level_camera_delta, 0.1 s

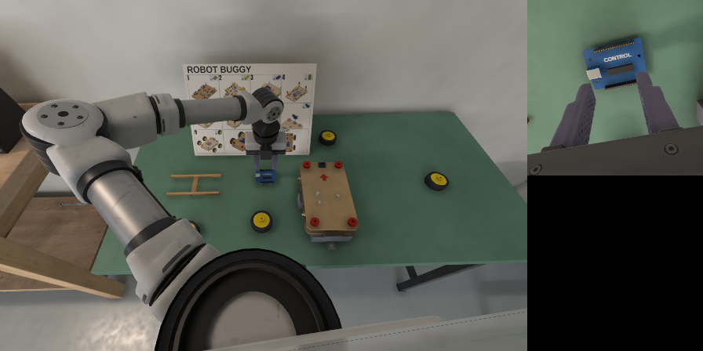R 6 557 442, 0 100 0, 100 0 2, 41. Base. Head -7 54. Camera 634, 0 81 58, 100 0 0

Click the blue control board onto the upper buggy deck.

R501511500500500501538 B500500500
